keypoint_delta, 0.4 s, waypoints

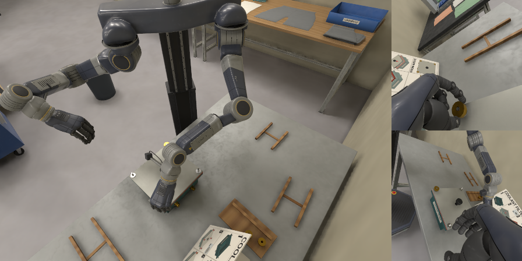R -469 595 498, -1 100 0, 100 1 -4, 40, tips 15 19 124, 21 74 126, 4 74 125, -13 75 122, -28 76 109. L -172 792 297, 0 100 0, 47 0 88, 4, tips 2 -33 124, 28 -61 125, 7 -44 70, -10 -40 63, -21 -40 57. Base. Camera 916, -4 76 65, 100 5 0

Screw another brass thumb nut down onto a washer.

R500500499495500501504500501t500500500i500499500m500500500r500500500l500500500 L500500499502501504498501496t496504500i503496500m500500499r500500500l500500500 B500500500
